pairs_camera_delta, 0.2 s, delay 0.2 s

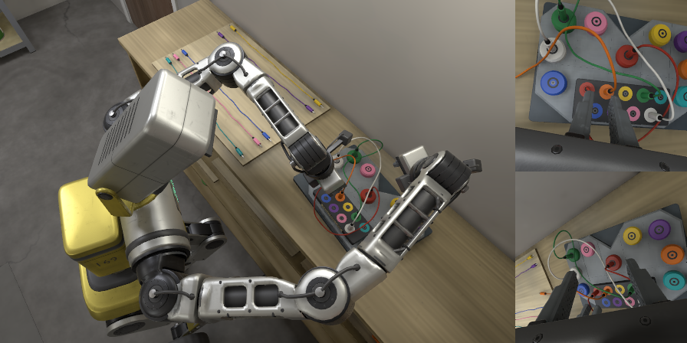R 334 15 837, 8 6 100, 42 90 -8, 62. L 194 29 937, 44 33 84, 41 75 -51, 20. Base. Camera 928, -1 -51 -86

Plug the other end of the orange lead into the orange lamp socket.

R: position x=-54 y=-43 z=+55 rotation rx=+0.1 ry=-8.5 rz=+23.9 | L: position x=-15 y=-97 z=+22 rotation rx=-17.5 ry=-11.2 rz=-13.0 grip=+4 | base forward=+0 left=+0 turn_left=+0.0
